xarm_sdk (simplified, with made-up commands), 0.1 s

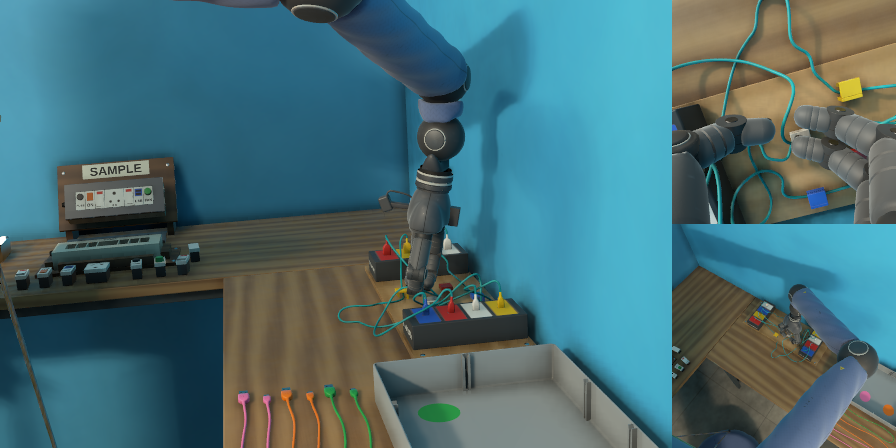R 817 -93 48, -17 8 -98, 46 89 -1, 15, tips 0 -19 159, 15 18 160, -15 18 160. Base. Camera 338 -1481 537, 23 94 -24, 96 -26 -6
arm.set_servo_cartesian([816.7, -92.8, 47.8, -179.6, -10.6, 152.7])
arm.set_gripper_position(83)
arm.move_thumb(0.0, -19.4, 158.9)
arm.move_index(15.2, 18.0, 160.3)
arm.move_middle(-15.2, 18.0, 160.3)
base.move(0.0, 0.0, 0.0)

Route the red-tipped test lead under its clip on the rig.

arm.set_servo_cartesian([816.4, -93.9, 48.0, -179.6, -10.5, 152.8])
arm.set_gripper_position(73)
arm.move_thumb(0.0, -16.5, 159.0)
arm.move_index(15.2, 15.5, 160.3)
arm.move_middle(-15.2, 16.1, 160.2)
